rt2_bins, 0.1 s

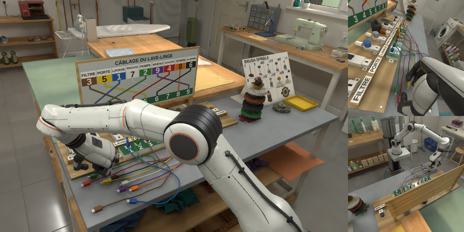R 683 240 61, 25 12 -96, -23 -95 -19, 25, tips 23 32 156, 24 95 157, 9 62 105, -14 57 94, -30 55 85. Base. Camera -46 423 727, 70 -50 -51, -55 -83 6

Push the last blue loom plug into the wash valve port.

0 120 124 128 130 134 105 229 128 130 128 128 127 128 128 128 128 128 128 128 128 128 128 128 128 128
